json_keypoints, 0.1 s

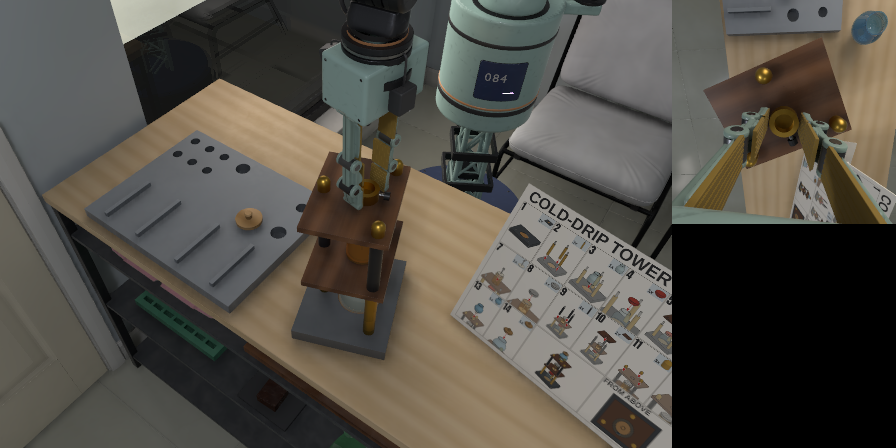R 829 -336 1153, 0 0 -100, -75 66 0, 46. Base. Camera 1480 -336 1774, -67 -5 -74, -8 100 1
{"arm": {"points": [829.4, -336.3, 1273.4, 854.3, -358.1, 1153.4, 804.4, -314.4, 1153.5]}, "base": [0.0, 0.0, 0.000]}

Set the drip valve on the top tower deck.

{"arm": {"points": [829.5, -336.2, 1272.5, 857.2, -360.6, 1152.5, 801.6, -311.9, 1152.6]}, "base": [0.1, 0.1, 0.000]}
